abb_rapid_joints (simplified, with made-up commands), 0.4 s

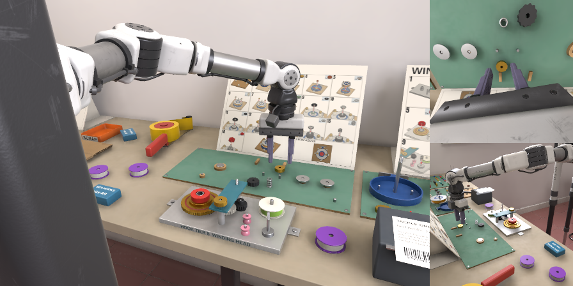R joints -10 94 109 68 78 75 124, 821 -241 43, -1 0 -100, -1 100 0, 40. Torso joints 647. Base. Camera 44 -266 411, 89 24 -38, 24 -97 -5
MoveAbsJ [-9.8,94.4,108.8,68.2,77.9,74.8,123.7], v10, fine, tool0;
g_MoveTo 39.6;
Set_torso [646.6];
Set_base [0.0,0.0,0.0];

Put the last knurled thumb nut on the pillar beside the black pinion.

MoveAbsJ [-9.8,94.1,109.3,68.1,78.5,73.7,120.5], v20, fine, tool0;
Set_base [-0.2,0.0,0.0];
